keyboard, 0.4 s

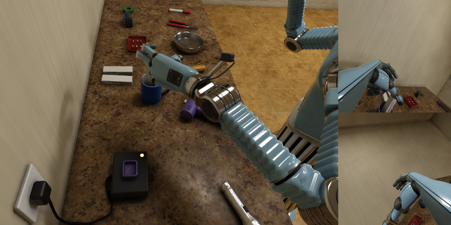R 273 281 910, -71 17 -69, -70 -30 65, 108, tips 16 23 126, 25 155 127, 7 155 127, -11 156 122, -28 156 103. L 22 396 566, 18 35 92, 97 11 -23, 64, tips 16 -49 128, 26 -129 127, 7 -130 127, -9 -63 72, -21 -61 62. Camera 655, 6 75 66, 100 -8 0

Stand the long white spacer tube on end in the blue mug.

L> d1 r1 s1 x1
